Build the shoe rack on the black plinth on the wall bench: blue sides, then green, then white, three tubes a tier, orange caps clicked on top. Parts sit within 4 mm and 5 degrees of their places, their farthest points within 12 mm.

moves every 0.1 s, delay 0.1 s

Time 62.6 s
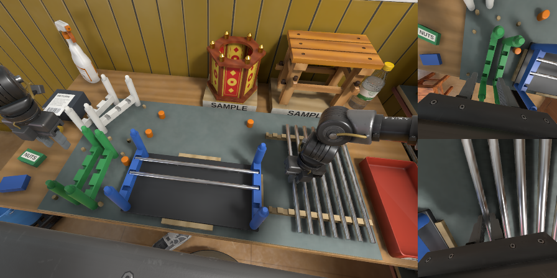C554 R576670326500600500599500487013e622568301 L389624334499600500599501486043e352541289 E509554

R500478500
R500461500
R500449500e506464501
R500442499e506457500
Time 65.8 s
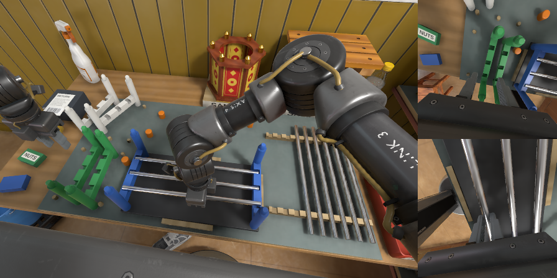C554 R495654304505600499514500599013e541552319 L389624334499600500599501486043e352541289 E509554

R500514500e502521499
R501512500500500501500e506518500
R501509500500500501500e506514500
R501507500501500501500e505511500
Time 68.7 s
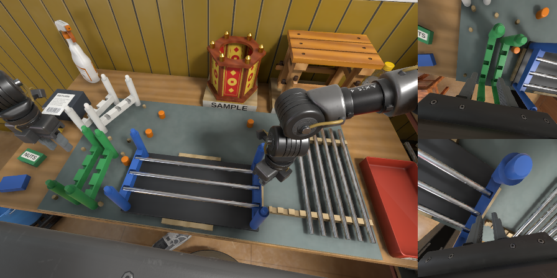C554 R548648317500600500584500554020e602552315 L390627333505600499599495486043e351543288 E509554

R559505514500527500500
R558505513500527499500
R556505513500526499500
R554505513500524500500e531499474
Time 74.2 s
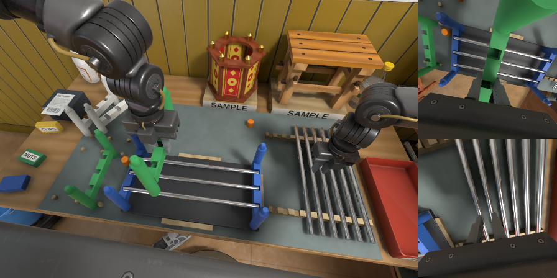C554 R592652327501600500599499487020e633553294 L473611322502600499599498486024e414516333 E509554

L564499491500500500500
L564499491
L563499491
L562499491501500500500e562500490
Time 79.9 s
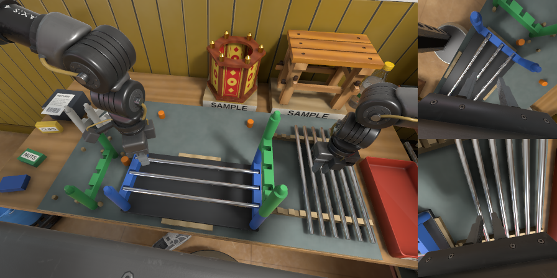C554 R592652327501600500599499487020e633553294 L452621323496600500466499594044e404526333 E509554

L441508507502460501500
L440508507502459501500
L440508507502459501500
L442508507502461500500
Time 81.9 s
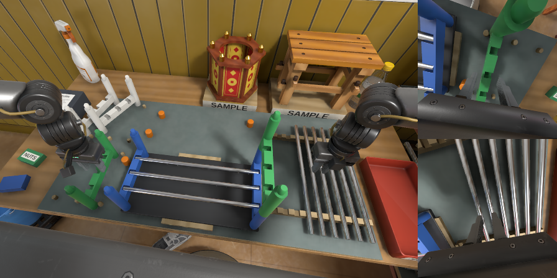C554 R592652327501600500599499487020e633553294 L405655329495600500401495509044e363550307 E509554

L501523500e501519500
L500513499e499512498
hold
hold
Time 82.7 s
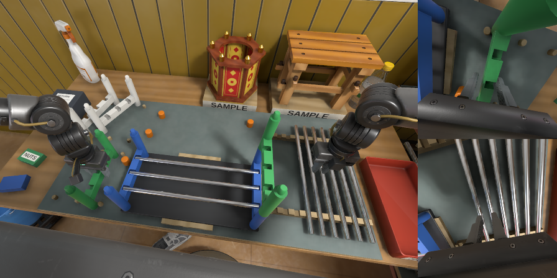C554 R592652327501600500599499487020e633553294 L405663329495600501401495509033e364557308 E509554

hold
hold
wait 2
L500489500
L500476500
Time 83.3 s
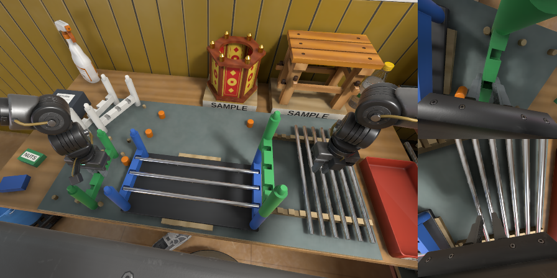C554 R592652327501600500599499487020e633553294 L405663329495600501401495509024e364557308 E509554

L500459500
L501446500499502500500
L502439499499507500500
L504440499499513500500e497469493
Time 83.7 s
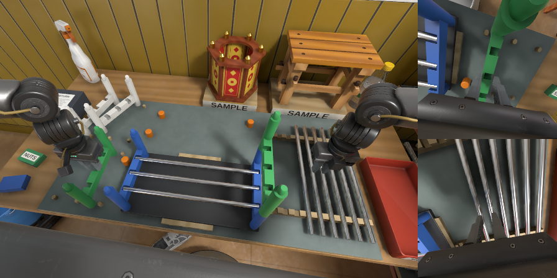C554 R592652327501600500599499487020e633553294 L405647329495600501401495510021e361550304 E509554

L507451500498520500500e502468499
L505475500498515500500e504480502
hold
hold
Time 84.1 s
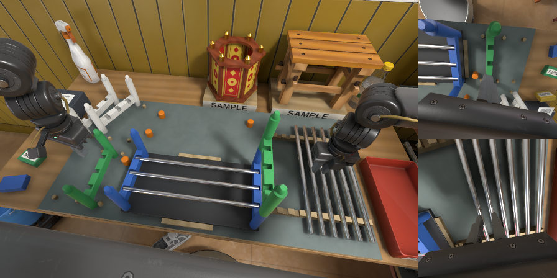C554 R592652327501600500599499487020e632553294 L407628329496600501405496531000e360539302 E509554

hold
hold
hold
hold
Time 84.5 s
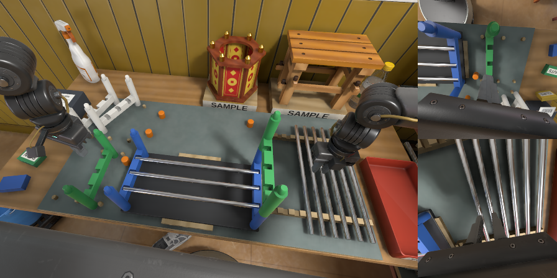C554 R592652327501600500599499487020e633553294 L407628329496600500405496532000e361538302 E509554

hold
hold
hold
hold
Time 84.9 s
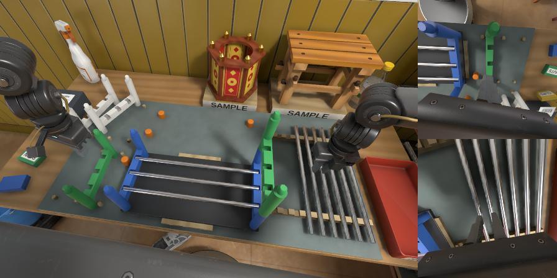C554 R592652327501600500599499487020e633553294 L407628329496600500405496532000e360538302 E509554

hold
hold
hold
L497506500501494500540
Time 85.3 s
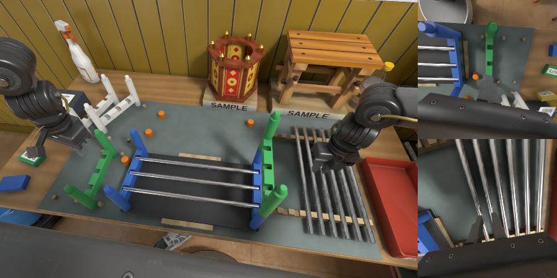C554 R592652327501600500599499487020e633553294 L407628329496600500405496532000e361538302 E509554

L494512500501488500540
L493515500501485500540
L494513501501485501540
L496508500500491501527
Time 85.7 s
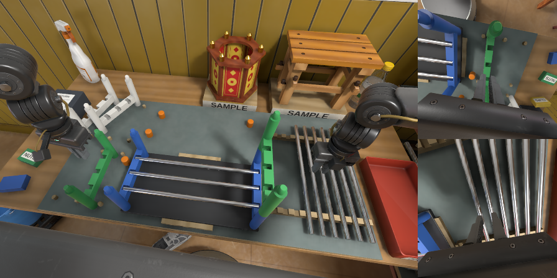C554 R592652327501600500599499487020e633553294 L405632329496600501402496518017e360541302 E509554

L499503500500497500500
hold
hold
hold
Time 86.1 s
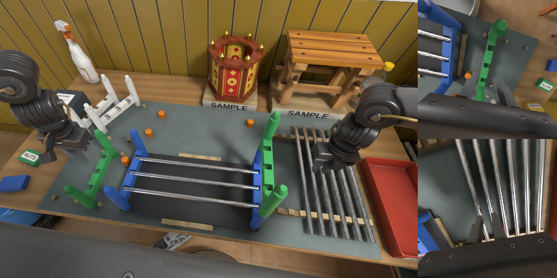C554 R592652327501600500599499487020e633553294 L404634329495600500401495510044e360542302 E509554

hold
L500510500
L500521500
L501533500500499500500
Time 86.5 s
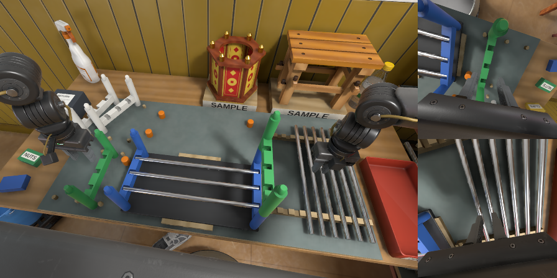C554 R592652327501600500599499487020e633553294 L404637329495600500401495510044e360543302 E509554

L500541500
L500543500
L500540500
L500532500
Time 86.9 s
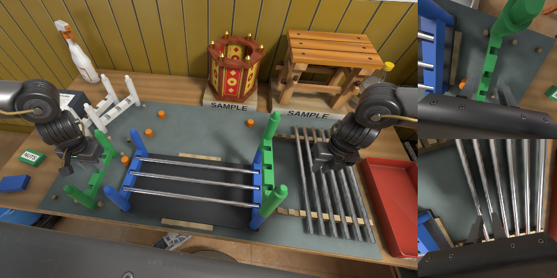C554 R592652327501600500599499487020e633553294 L404654329495600500401495509044e362551305 E509554

L500524499
L500514499
hold
hold
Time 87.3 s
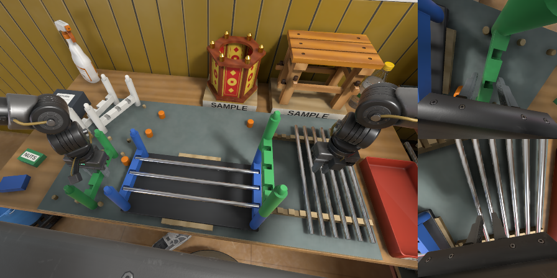C554 R592652327501600500599499487020e633553294 L404663329495600500401495509044e364556307 E509554

L501499500501500500460
L501499500500500500460
L500499500500500500461
hold
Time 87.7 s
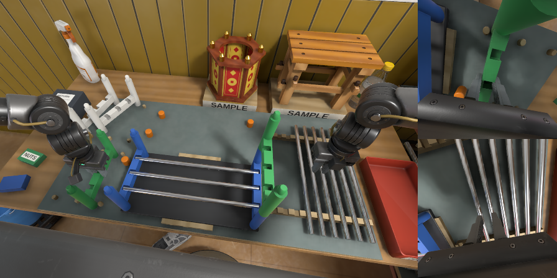C554 R592652327501600500599499487020e633553294 L404663329495600500401495509025e364557307 E509554

L500500500
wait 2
L500489500
L500477500
L500460500
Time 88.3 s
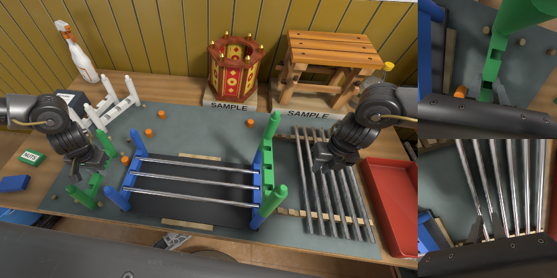C554 R592652327501600500599499487020e633553294 L404661329495600501401495509024e364556307 E509554

L501447499500501500500
L502439499499506500500
L504440499499513501500e497468494
L508448500498524501500e502467500
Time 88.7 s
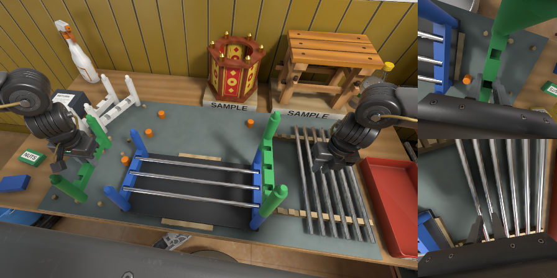C554 R592652327501600500599499487020e633553294 L405641329496600501401496512024e360547302 E509554

L511459500498533500500e506468502
L514474499497539500500e508475506
L514485499498542500500e510483508
L514491499498543499500
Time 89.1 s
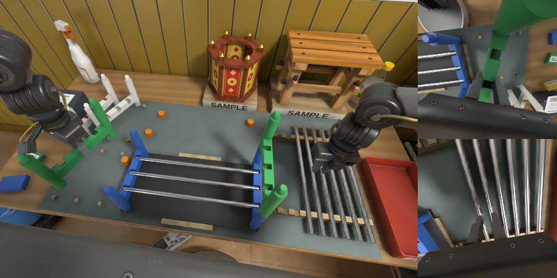C554 R592652327501600500599499487020e633553294 L409623329496600501415496553024e361534303 E509554

L514492499498543499500
L514493499498542500500
L514493499498543500500
L515493498498543499500e507492507
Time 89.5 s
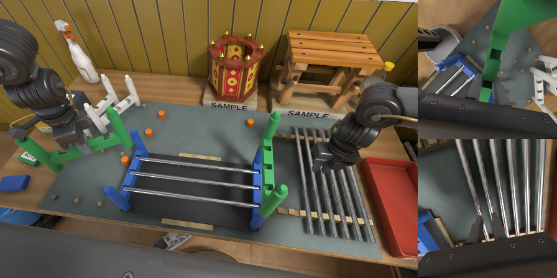C554 R592652327501600500599499487020e633553294 L415620329497600500463498593024e365531306 E509554

L515492499499542499500e508492507
L514492499499542499500e509492507
L513493498499542499500e508493506
L513493498499543499500e508493506
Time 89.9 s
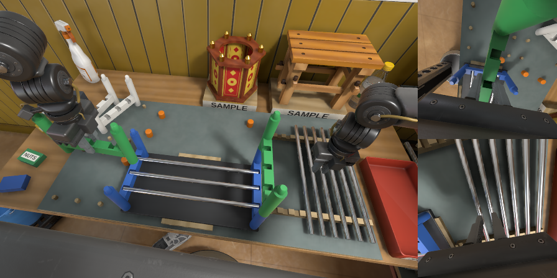C554 R592652327501600500599499487020e633553294 L421617328498600500525501597024e369528310 E509554

L514492499499543499500e510493507
L515493499499543499500e511493508
L515493499500542499500
L514493499500543499500
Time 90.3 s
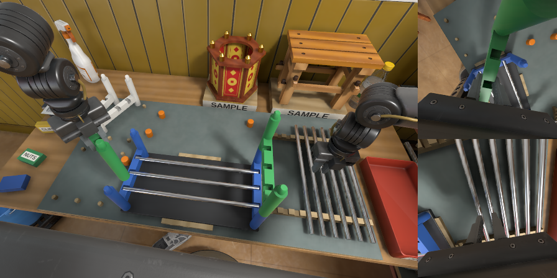C554 R592652327501600500599499487020e633553294 L427614328499600499577501563024e373525313 E509554

L513493498499542499500e512486505
L512494499499538499500e513482504
L511497499500532499500
L507505499500521499500
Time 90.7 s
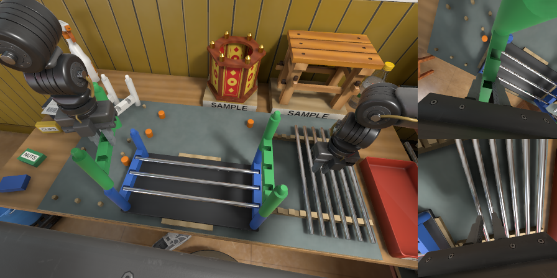C554 R592652327501600500599499487020e633553294 L432611327500600499600500508024e378520315 E509554

L503512500500511500500
L500510500500504500500
L500504500
hold
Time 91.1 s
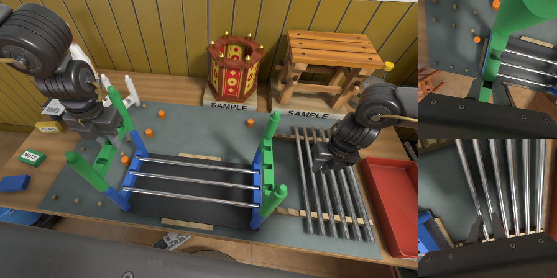C554 R592652327501600500599499487020e633553294 L434615327500600499599500487024e380522317 E509554

hold
hold
hold
L500505501500501500500
